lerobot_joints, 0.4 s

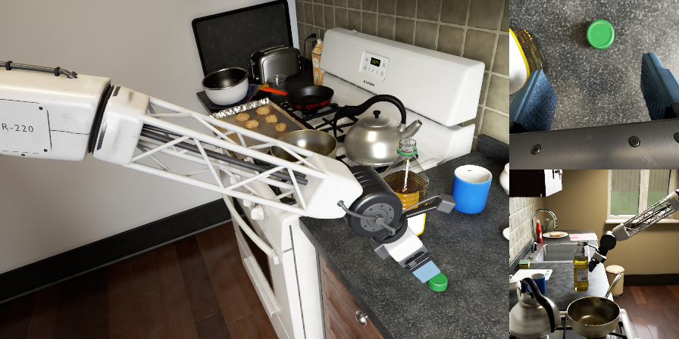R joints 11 19 23 81 0 25 0, 1022 -202 1006, 52 -11 -85, -20 -98 0, 82. Camera 635 -596 1556, 22 82 -52, 93 -35 -15
{"j1.pos": 11.4, "j2.pos": 19.1, "j3.pos": 22.6, "j4.pos": 81.2, "j5.pos": 0.0, "j6.pos": 25.1, "j7.pos": -0.1, "grip.pos": 87}

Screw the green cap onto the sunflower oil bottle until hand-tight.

{"j1.pos": 11.8, "j2.pos": 30.5, "j3.pos": 16.6, "j4.pos": 70.1, "j5.pos": -0.3, "j6.pos": 55.8, "j7.pos": 0.0, "grip.pos": 81}
